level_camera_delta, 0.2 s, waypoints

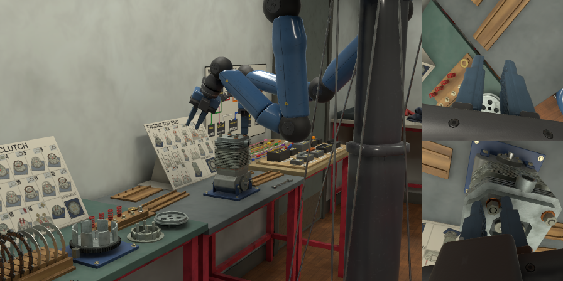R 134 316 2116, 0 100 0, -11 0 -99, 21. L -62 247 1835, -43 85 30, 90 42 9, 22. Base. Camera 1349, 0 17 99, 100 0 0

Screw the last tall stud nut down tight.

R501502500500463500506 L500500500 B500500500
